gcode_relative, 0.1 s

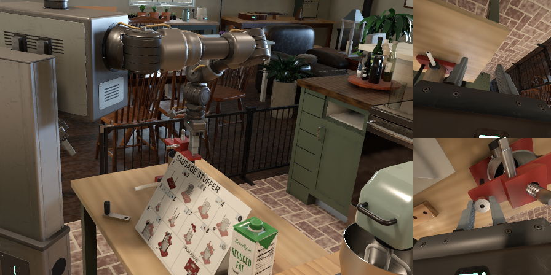R 445 -261 224, 0 0 -100, 75 66 0, 28. L 298 186 175, 43 -25 -87, 50 87 0, 56. Base. Camera -951 -851 852, 87 34 -36, 38 -92 7

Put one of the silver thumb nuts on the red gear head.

T1 G91 G1 X-0.1 Y-0.1 Z-2.3 A0.0 B0.0 C0.0 S0.0
